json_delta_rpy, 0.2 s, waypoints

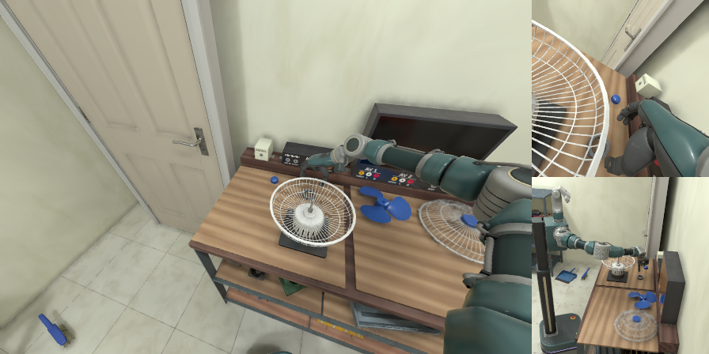R 629 -273 107, 5 4 -100, 69 72 6, 65, tips 15 7 124, 24 87 125, 6 87 125, -10 40 66, -22 39 60. Base. Camera 137 -17 593, 74 -10 -67, -14 -99 0

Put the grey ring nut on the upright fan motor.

{"arm": {"position": {"x": 0.0, "y": -0.5, "z": -43.0}, "rotation": {"roll": -2.1, "pitch": 2.0, "yaw": 4.0}, "thumb": {"thumb_x": 0.1, "thumb_y": -0.3, "thumb_z": 0.0}, "index": {"index_x": -0.1, "index_y": -0.2, "index_z": 0.0}, "middle": {"middle_x": 0.0, "middle_y": -0.2, "middle_z": 0.0}, "ring": {"ring_x": -0.8, "ring_y": 0.1, "ring_z": 0.1}, "little": {"little_x": 0.2, "little_y": 0.0, "little_z": 0.1}}, "base": {"forward": -0.2, "left": 0.0, "turn_left": 0.0}}
